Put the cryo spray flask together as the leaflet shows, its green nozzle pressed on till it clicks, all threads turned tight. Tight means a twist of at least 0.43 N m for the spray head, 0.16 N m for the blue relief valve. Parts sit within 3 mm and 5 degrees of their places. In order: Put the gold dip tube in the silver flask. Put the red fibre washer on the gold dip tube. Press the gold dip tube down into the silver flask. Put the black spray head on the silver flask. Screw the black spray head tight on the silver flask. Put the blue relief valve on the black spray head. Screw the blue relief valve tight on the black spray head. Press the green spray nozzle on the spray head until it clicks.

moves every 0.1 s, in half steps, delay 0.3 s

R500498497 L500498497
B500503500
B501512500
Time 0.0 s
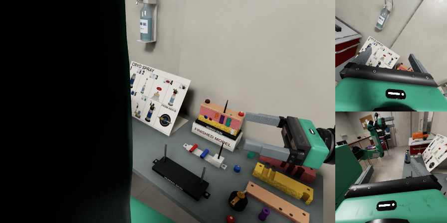C532 R548557329408507537538503593110e631619251 L437528390543507590585464462110e373606344

B501524500
B502535499
B502545499
B503554499
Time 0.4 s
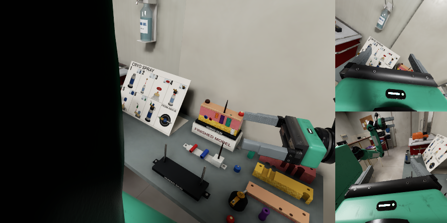C532 R545557331408507537538503593110e627619254 L434527392543508590585464462110e368606347

B503560499
B503564499
B503566499
B503566499
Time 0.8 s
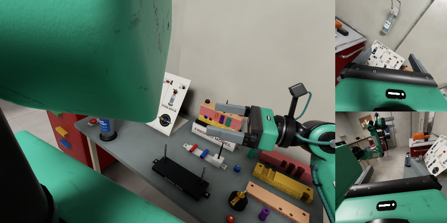C532 R529557341408507538538503592110e614619262 L418527402543508590585464462110e355606355

B503563500
B503558500
B503552499
B502543499
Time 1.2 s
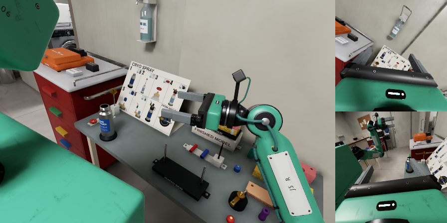C532 R504557355408507538538503592110e590619276 L394528417544508590585464462110e332606370

B502532500
B501521500
hold
hold
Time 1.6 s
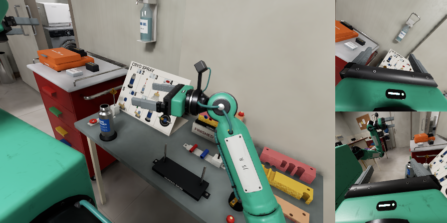C532 R486557366408507538538503592110e571619287 L376528428544508590585464462110e313606382

hold
hold
hold
hold
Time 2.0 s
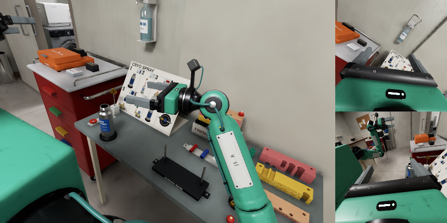C532 R484557367408507538538503592110e566619289 L374527429544507590585464461110e308606384

hold
hold
L519516508495500504496
L540536523490500510489
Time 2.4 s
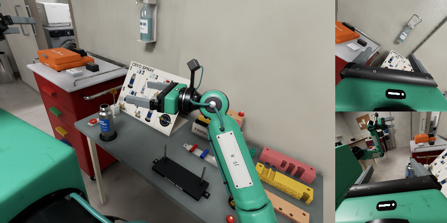C532 R484557368408507538538503592110e566619290 L373528429544508590585464462110e308606384

L557552535484500515500
L566560540479502519492
L567562539477502520500
L564560534477502520492
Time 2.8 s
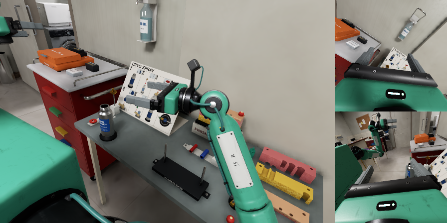C532 R484557368408507538538503592110e566619290 L379533433543514589587466463099e307605384

L557556532477502520500e484412515
L549550531479504519500e525460539
L547548529479504519491e560508562
L554552532477504520500e584528574
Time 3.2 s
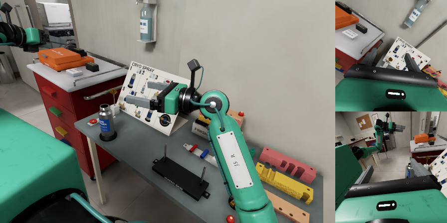C532 R484557368408507538538503592110e566619290 L393546442540535585591473468083e300589384

L561556534474504522492
L564560534473506523500
L563562533473506523491
L561564534473506523500
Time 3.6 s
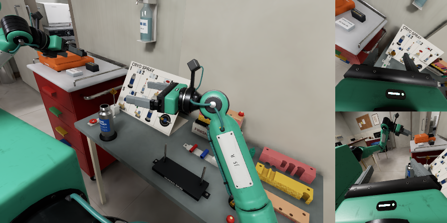C532 R484557368408507538538503592110e566619290 L405560451535557574594482470066e315588399

L562566536471506522492
L563570537471506522500e581500537
L563574537471508522494e569488531
L558574534475508519500e564494524
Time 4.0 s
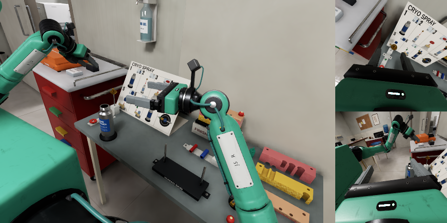C532 R484557368408507538538503592110e566619290 L417572458528575561594491468049e329590408

L551574531478506517497
L537566525483504511500
L519548515488502507500
L506528505
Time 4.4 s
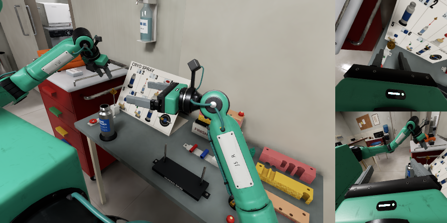C532 R484557368408507538538503592110e566619290 L430589466518589542593498465040e345589415

hold
hold
hold
hold
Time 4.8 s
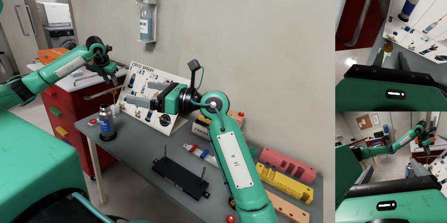C532 R484557368408507538538503592110e566619290 L434598469514593535593500463040e352591416

hold
hold
L499496498
hold
L499496496
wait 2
L493516508
L489534516498498501500
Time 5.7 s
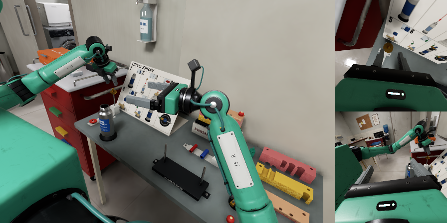C532 R484557368408507538538503592110e566619290 L434598469514593535593500463040e352591416

L493544518
L501542514
L503532510
L502522506
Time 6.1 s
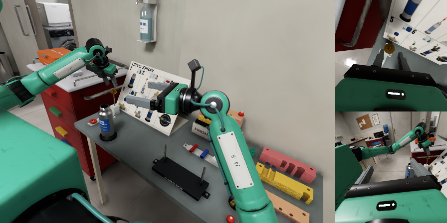C532 R484557367408507538538503592110e566619290 L433601471513593534593500464040e351593416

L501510502
hold
hold
L499496498502500499495
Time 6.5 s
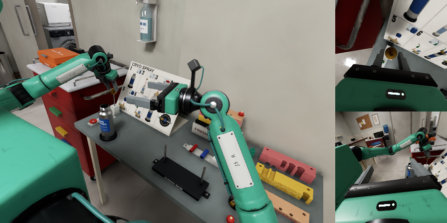C532 R484557368408507538538503592110e566619290 L433610474513593534593500464040e350595415

hold
hold
L500498497500500500495
hold
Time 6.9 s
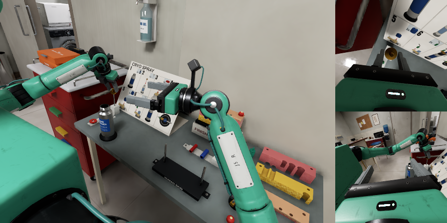C532 R484557368408507538538503592110e566619290 L433609474513593535593500464035e350595415

L500498497500500500495
hold
L499498498501500502495
hold
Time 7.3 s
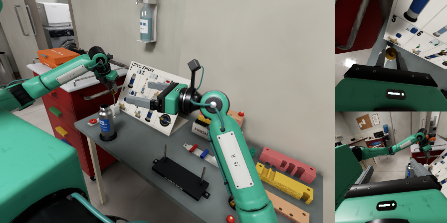C532 R484557368408507538538503592110e566619290 L433610474513593535593500464025e350596415

L502498499500500500495
hold
L499498498500500500495
hold
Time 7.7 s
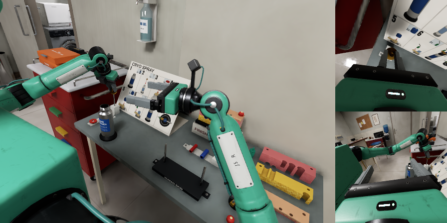C532 R484557368408507538538503592110e566619290 L433610474513593535593501464015e350595415

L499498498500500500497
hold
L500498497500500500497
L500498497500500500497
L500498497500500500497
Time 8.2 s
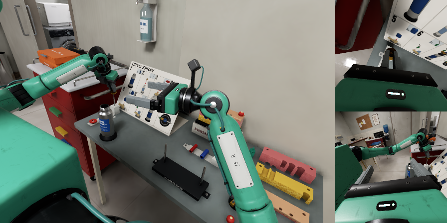C532 R484557368408507538538503592110e566619290 L433610474513593535593500464011e350595415

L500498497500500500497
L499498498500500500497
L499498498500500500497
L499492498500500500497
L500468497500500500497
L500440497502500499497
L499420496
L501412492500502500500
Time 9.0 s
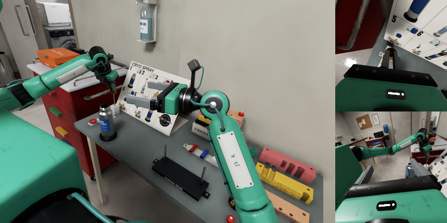C532 R484557368408507538538503592110e566619290 L433609474512593535593501464011e351595415

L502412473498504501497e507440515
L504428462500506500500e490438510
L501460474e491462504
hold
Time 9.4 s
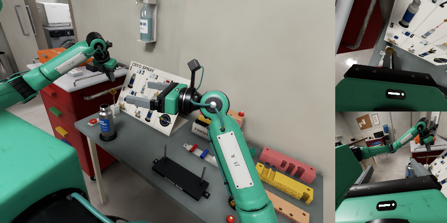C532 R484557368408507538538503592110e566619290 L434592473513593535593500463000e353588417

hold
L489510496500500500510
L480522490500498500531
L480538493500496500500
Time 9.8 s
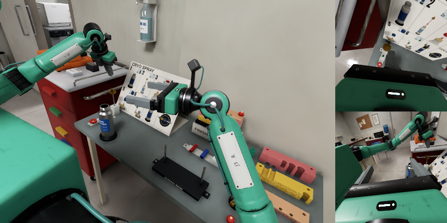C532 R484557367408507538538503592110e566619289 L434585469514593535592501461000e351580419

L489548498499496498521
L497548502499496498500
L500536503
L501518502500498500500
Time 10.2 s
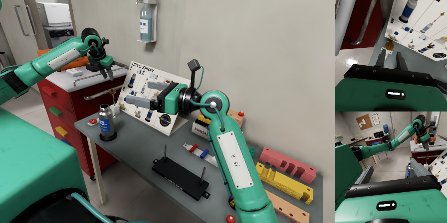C532 R484557367408507538538503592110e566619289 L431593468514593535593500463040e347584417

hold
hold
hold
L499498498
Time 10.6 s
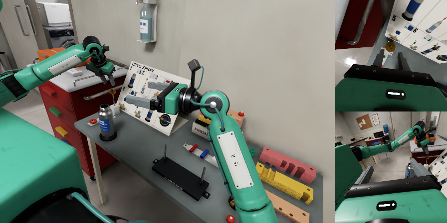C532 R484557368408507538538503592110e566619289 L431598469513593535594500465040e346586416

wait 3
L500516507
L502536516
L505544519
L505540516
L504530509
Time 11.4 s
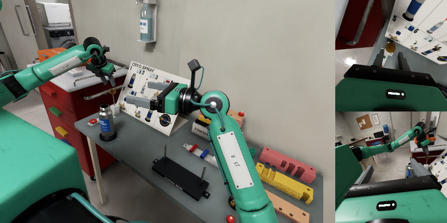C532 R484557367408507538538503592110e566619290 L431601470513593535594500465040e346586416

L502520506
L500508503
L500502500
hold
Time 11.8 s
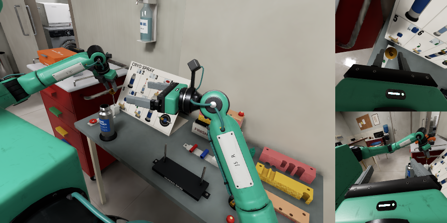C532 R484557368408507538538503592110e566619290 L432609474513593535594500465040e346590415

L500498497501500502495
hold
L499498498500500500495
hold
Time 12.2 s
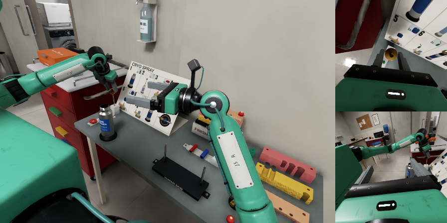C532 R484557368408507538538503592110e566619289 L432610474513593535594500465040e347590415

L499498498500500500495
hold
L500496497500500500495
hold
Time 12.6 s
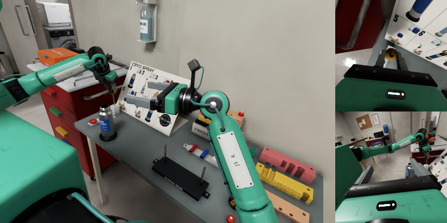C532 R484557368408507538538503592110e566619289 L432610474513593535594500465026e347590415

L500498497500500500495
hold
L499498498500500500495
hold
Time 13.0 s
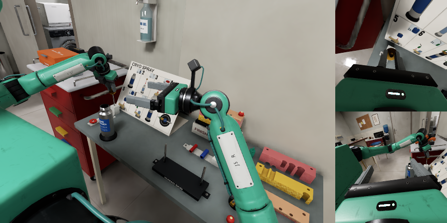C532 R484557368408507538538503592110e566619289 L432610474513593535594500465016e347590415

L499498498500500500497
hold
L499498498500500500497
L499498498500500500497
